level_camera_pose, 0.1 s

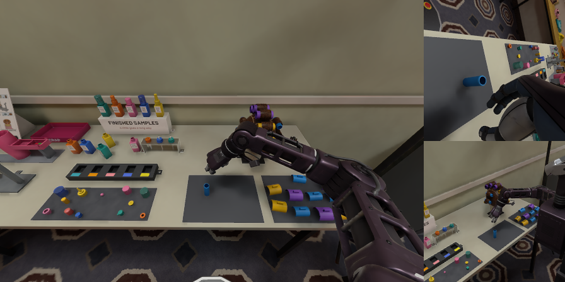R 23 462 361, 5 90 43, -90 23 -37, 26, tips 12 20 104, 20 59 106, 5 59 105, -8 34 55, -18 33 50. Base. Head 0 42. Camera 1337, 0 67 74, 100 0 0
R506615340505590543410523463026t500500500i500500500m500500500r500500500l500500500 B500500500 E500500

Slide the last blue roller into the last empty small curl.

R502616336503596528407513466026t500501500l500499499
